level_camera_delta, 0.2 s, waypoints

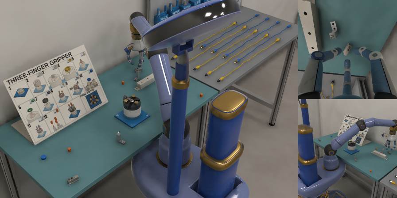R -51 1107 1774, 0 100 -1, -42 1 91, 34, tips 0 -25 147, 21 12 146, -21 12 147. Base. Camera 1170, 1 61 80, 100 -1 0

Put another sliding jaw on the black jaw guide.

R501512509501496500501t500500500i500500500m500500500 B500500500
